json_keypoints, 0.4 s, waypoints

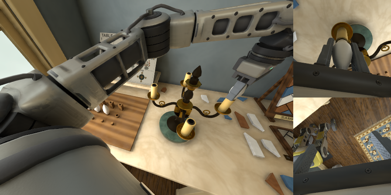R 250 -390 441, 0 0 -100, 0 -100 0, 110. L 484 -44 288, 0 0 -100, -92 39 0, 33. Base. Head 36 44. Camera 106 49 510, 58 43 -69, 59 -80 0
{"right": {"points": [250.2, -390.4, 560.7, 250.5, -325.3, 440.8, 250.2, -455.3, 440.7]}, "left": {"points": [483.7, -44.1, 407.7, 459.8, -34.1, 287.6, 508.4, -54.9, 287.8]}, "base": [0.0, 0.0, 0.000], "head": [0.636, 0.762]}

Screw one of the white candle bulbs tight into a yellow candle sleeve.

{"right": {"points": [250.2, -389.9, 560.9, 250.4, -324.9, 440.9, 250.2, -454.9, 440.9]}, "left": {"points": [483.9, -42.8, 406.9, 477.7, -20.3, 286.8, 491.3, -66.2, 287.0]}}
